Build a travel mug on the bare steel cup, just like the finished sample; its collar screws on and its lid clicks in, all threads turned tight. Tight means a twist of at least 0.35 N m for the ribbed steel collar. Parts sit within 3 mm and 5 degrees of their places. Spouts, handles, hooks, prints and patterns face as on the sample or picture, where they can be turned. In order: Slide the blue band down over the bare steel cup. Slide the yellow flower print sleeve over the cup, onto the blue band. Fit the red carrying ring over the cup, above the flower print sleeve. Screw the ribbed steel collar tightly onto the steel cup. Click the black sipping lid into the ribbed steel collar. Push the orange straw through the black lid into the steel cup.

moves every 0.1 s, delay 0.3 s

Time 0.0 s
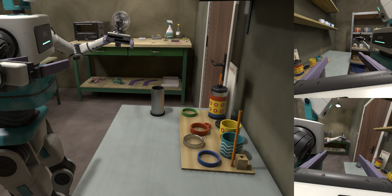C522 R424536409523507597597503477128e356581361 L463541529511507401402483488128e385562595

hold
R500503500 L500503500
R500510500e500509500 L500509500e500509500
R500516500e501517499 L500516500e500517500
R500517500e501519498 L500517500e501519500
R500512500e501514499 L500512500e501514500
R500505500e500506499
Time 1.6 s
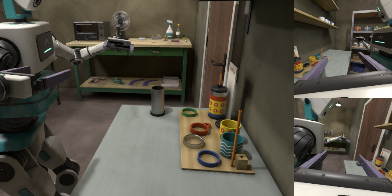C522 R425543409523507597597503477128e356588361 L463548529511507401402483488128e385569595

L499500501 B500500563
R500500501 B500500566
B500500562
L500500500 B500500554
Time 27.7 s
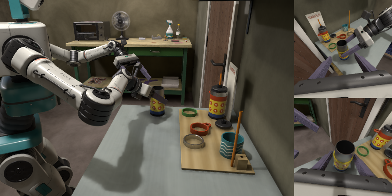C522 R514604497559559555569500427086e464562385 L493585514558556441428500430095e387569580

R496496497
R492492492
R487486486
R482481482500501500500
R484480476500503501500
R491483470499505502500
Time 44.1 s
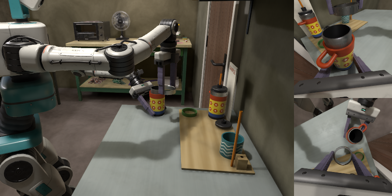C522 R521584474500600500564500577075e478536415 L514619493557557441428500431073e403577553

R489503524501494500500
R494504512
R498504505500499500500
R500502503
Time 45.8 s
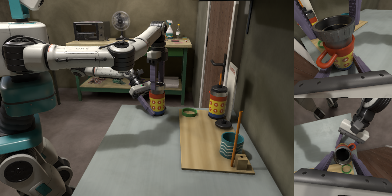C522 R511587496500600500546500589075e478536431 L514619493557557441428500431073e403577553

hold
R500502500500500500497
hold
hold
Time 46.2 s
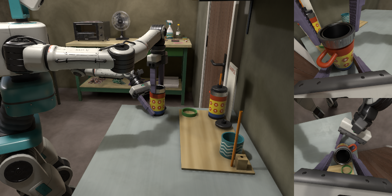C522 R511590496500600500546500589075e478538431 L514619493557557441428500431073e403577553

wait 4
R500502500500522500500
R500502500500544500500
R500502500500552500500
R500502500500552500500
R500502500500552500500
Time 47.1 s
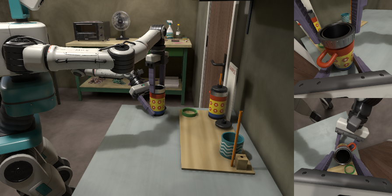C522 R511590495500600500565500576075e478538430 L514619493557557441428500431073e403577553

R500502500500552500500
R500502500500553501500
R500502500500553501500
R500502501500552500500
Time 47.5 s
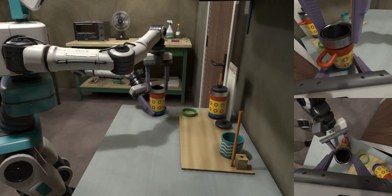C522 R511591495500600500600500508075e478539430 L514619493557557441428500431073e403577553

R499502501500552500500
R500502500501552501500
R500502501501552501500
R499502501500553500500e500499499
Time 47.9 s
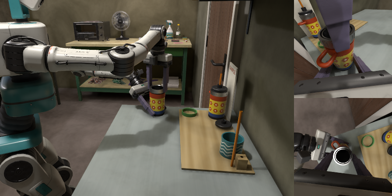C522 R511591495500600500582500442075e477540431 L514619493557557441428500431073e403577553

R499502501500553500500
R500502501501552501500
R500502501501552501500
R500502501501552500500
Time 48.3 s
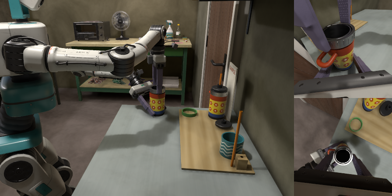C522 R511591495501600499507499400075e477541431 L514619493557557441428500431073e403577553

R500502501501552500500
R500502501501553500500e501497498
R500502501500553500500
R500502501500552500500
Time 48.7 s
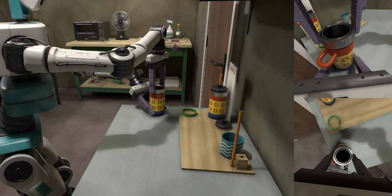C522 R511591495500600500434500425075e477542431 L514619493557557441428500431073e403577553

R500502501501548500500
R500502501501530500500
R500502501500511500500
hold
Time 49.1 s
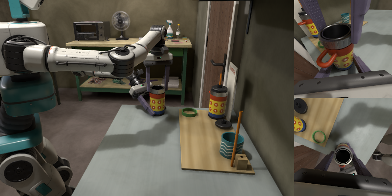C522 R511591495500600500400500494075e477541432 L514619493557557441428500431073e403576553

hold
R500502501501499500511
hold
R500502501
